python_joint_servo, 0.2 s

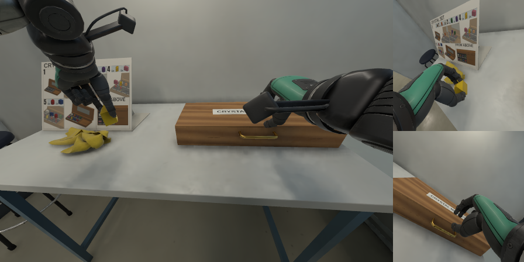R joints 104 52 -56 135 30 -90 66, 592 -123 133, 59 0 -81, 81 1 59, 22, tips 15 28 125, 24 65 125, 6 66 126, -10 40 66, -22 39 59. L joints 152 56 -97 108 73 -108 101, 594 276 149, 18 -2 -98, -56 -83 -8, 23, tips 16 -29 124, 24 -66 125, 7 -67 125, -10 -43 56, -22 -42 51. Torso joints 45. Base. Head 6 5. Camera 293 10 267, 85 10 -51, 9 -99 -5
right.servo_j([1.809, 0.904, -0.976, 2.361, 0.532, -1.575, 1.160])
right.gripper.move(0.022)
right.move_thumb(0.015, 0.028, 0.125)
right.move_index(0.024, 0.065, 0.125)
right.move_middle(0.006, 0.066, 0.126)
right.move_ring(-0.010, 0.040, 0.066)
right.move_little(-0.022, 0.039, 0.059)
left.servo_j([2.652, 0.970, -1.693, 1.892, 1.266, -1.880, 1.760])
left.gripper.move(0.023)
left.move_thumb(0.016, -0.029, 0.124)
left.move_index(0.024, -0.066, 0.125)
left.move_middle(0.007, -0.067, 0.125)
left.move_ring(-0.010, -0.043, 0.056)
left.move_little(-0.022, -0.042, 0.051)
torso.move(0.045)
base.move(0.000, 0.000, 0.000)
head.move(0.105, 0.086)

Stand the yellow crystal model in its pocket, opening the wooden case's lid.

right.servo_j([1.788, 0.914, -0.987, 2.373, 0.508, -1.565, 1.172])
right.move_thumb(0.015, 0.029, 0.124)
right.move_middle(0.006, 0.065, 0.126)
right.move_little(-0.021, 0.039, 0.059)
left.gripper.move(0.008)
left.move_thumb(0.017, -0.047, 0.118)
left.move_index(0.022, -0.056, 0.122)
left.move_middle(0.005, -0.057, 0.122)
left.move_little(-0.021, -0.041, 0.051)
